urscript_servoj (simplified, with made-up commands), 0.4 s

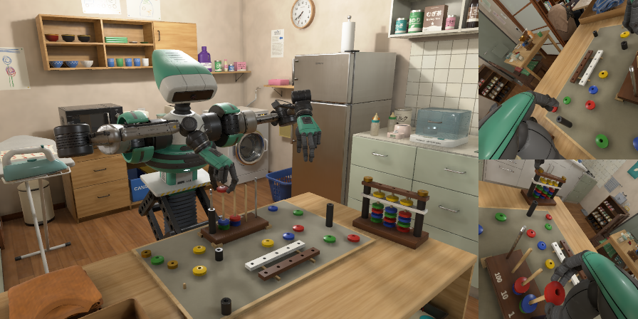R joints 116 54 -93 129 78 -65 47, 438 -59 180, 0 1 -100, 83 55 0, 31, tips 15 22 124, 24 68 125, 6 69 126, -10 43 56, -22 42 51. L joints 112 80 -79 117 97 -73 10, 473 267 243, 0 0 -100, -87 49 0, 96, tips 15 12 123, 24 -105 124, 6 -106 125, -10 -40 67, -21 -39 59. Torso joints 207. Base. Camera 1298 -607 557, -78 56 -27, 59 81 -2
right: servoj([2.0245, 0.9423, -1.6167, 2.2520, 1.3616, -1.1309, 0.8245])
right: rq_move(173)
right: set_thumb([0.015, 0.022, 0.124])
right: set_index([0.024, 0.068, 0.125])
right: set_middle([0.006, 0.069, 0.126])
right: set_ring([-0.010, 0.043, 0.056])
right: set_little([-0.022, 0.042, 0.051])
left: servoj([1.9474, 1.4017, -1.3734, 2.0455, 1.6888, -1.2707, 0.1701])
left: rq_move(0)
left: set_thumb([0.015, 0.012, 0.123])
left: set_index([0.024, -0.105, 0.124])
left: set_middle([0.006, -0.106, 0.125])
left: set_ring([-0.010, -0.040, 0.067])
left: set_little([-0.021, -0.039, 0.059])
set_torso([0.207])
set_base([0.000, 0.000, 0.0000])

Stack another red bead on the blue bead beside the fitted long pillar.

right: servoj([1.9324, 0.9496, -1.6755, 2.2806, 1.2118, -1.0727, 0.8730])
right: rq_move(213)
right: set_thumb([0.016, 0.036, 0.121])
right: set_index([0.023, 0.062, 0.124])
right: set_middle([0.006, 0.062, 0.123])
right: set_ring([-0.011, 0.043, 0.056])
left: set_index([0.023, -0.106, 0.124])
set_base([0.000, 0.000, 0.0001])
